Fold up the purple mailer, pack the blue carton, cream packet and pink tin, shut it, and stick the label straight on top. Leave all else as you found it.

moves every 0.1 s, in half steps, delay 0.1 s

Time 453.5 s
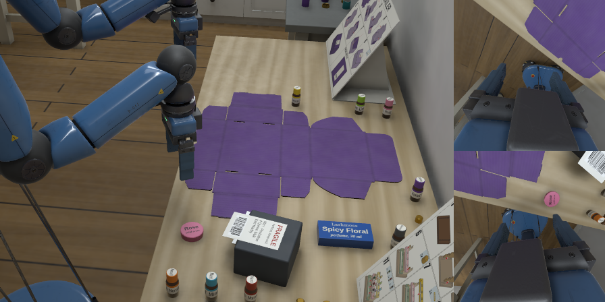C535 R474673489500600500532500405094e410638446 L471664592500600500532500405094e402627558

hold
R500494500 L500494500
R500480500e500482500 L500480500e500482500
R500464500e500464500 L500462500e500464500
R500456500e500456500 L500456500e500456500
R498458499e500458500 L498460499e500458500
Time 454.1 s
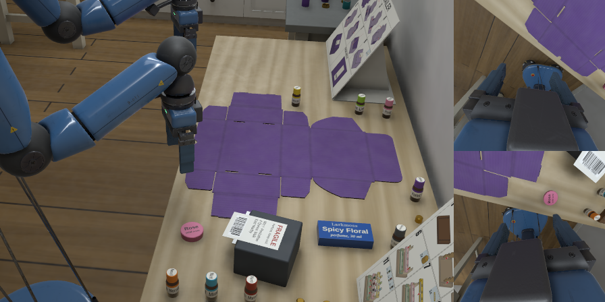C535 R474667489500600500532500405094e411634446 L471658592500600500532500405094e402623558

R498470499e498464499 L498470499e498466499
R500488500 L500486500
R500498500
hold
hold
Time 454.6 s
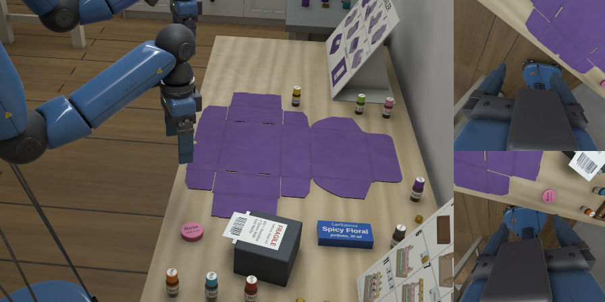C535 R474662489500600500532500405094e410627446 L471653592500600500532500405094e402616558

hold
hold
B502501499
B506504498
B511506497
B516508495
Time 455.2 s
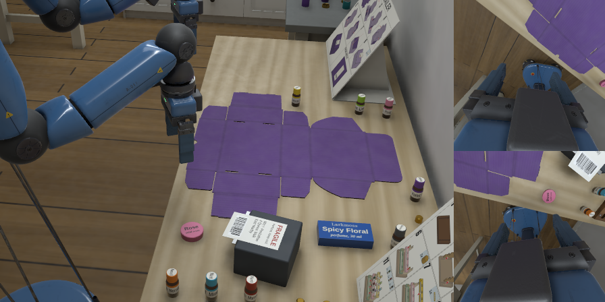C535 R474662489500600500532500405094e411627447 L472652592500600500532500405094e403616559

B520511494
B523513493
B526515492
B529516491
B531517490
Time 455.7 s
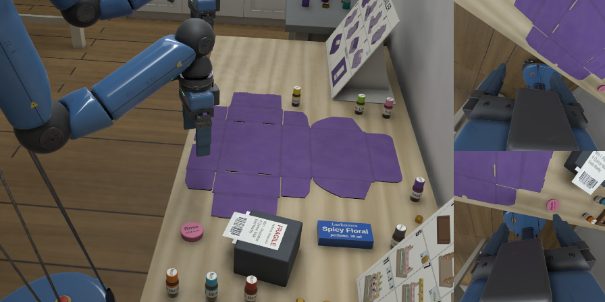C535 R484662496500600500530500405094e419627455 L484653599500600500530500405094e414616568

B533518489
B535519489
B536519489
B536519489
B535519489
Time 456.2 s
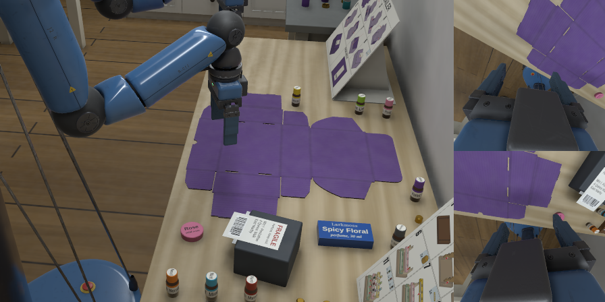C535 R499662506500600500526500403094e433627468 L503653610500600500526500403094e432616581

B533519489
B531518490
B529516491
B527514491
B524513492
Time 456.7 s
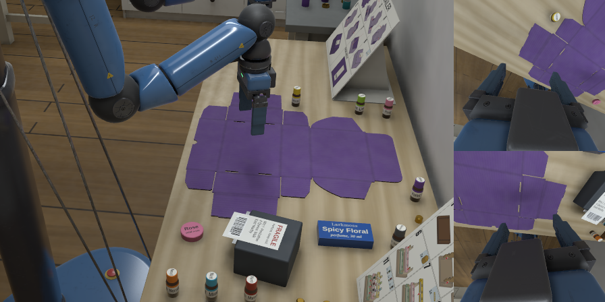C535 R514662516500600500522500402094e446627481 L522653619500600500522500402094e450616593

L499498497 B520511494
B516509495
B512507496
B507504498
hold
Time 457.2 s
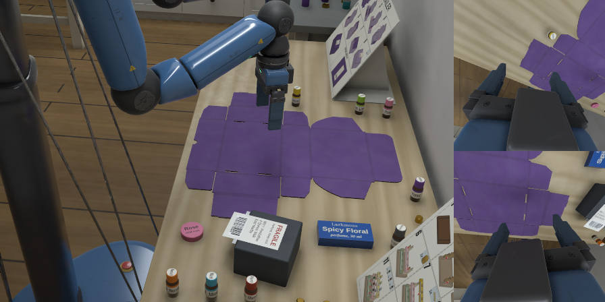C535 R523662521500600500520500402094e454627487 L533653624500600500520500402094e460616600

hold
hold
hold
hold
hold
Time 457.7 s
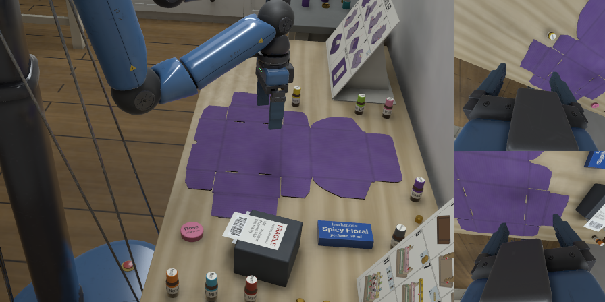C535 R523662521500600500519500402094e455627488 L533652624500600500520500402094e461616600

hold
hold
hold
R509536524500466500500 L470524468501530498460
R523574549500432500500 L442550438501558498460
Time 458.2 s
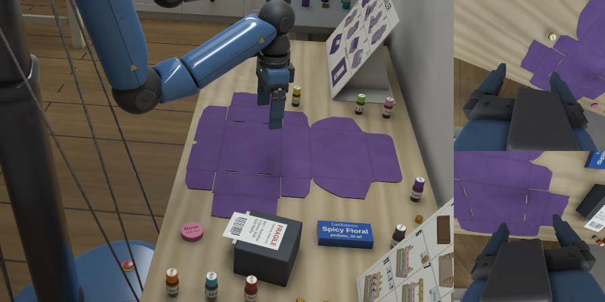C535 R523662521500600500520500402094e455627488 L534653624500600500520500402094e461616600

R528584558500420500500 L430562429503568499460
R528584558500418500500 L432560430503568499460
R527584559501418498500 L433560428500568500474
R527584559503420499500 L433560428501568498500
R527584559503420499500 L433560428501568498500
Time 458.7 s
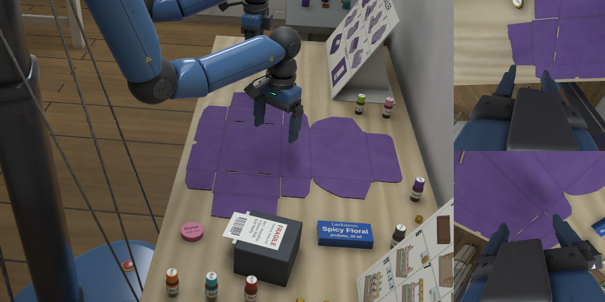C535 R530684536500600499579500439094e462624494 L516668606502600501460502409054e439626590

R525580554501424498500 L433558428503568499500
R517552538501448498500 L432558430501568498500
R507524518501476498500 L432560430500568500500
R502524505 L433558428501568498500
R500532500 L433558428501568498500
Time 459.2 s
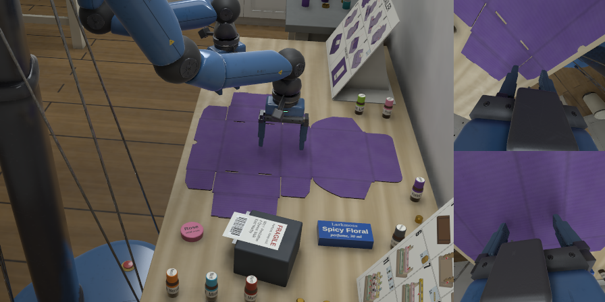C535 R535701548500600500599500489094e473618504 L498685586504600501412504453045e416629585

R500526500 L432560430501566498500
R500518500 L437556434501562498500
R500516500 L458536456500542500500
R500520500 L483516480497520501500
R500520500500500500500 L499506493
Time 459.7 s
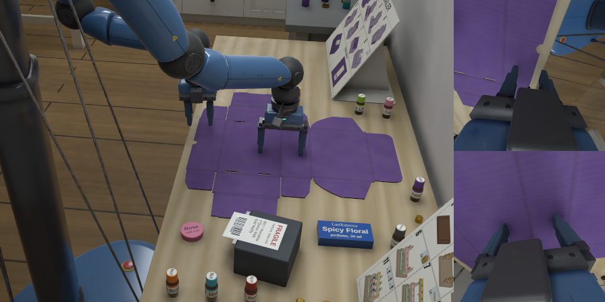C535 R535706548500600500599500489094e475617506 L481699568505600501400505508045e403627589

hold
hold
hold
hold
hold
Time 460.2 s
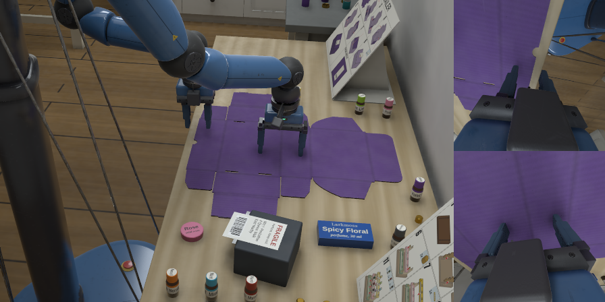C535 R535706548500600500599500489094e476616506 L481700567505600499401505510045e402627590

L506500502
L509502504
hold
hold
hold
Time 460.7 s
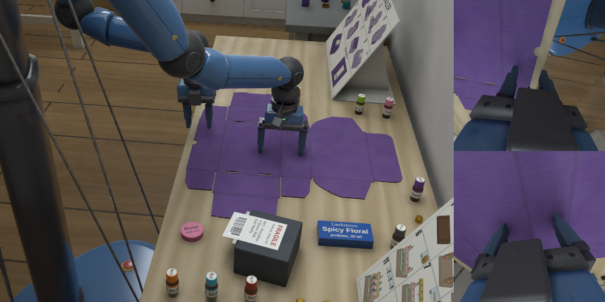C535 R535706548500600500599500489094e476616506 L481700568505600499401505510045e403628589

L509522499502500501500
R500518500 L515542500
L517536501
L513520501
L513508499
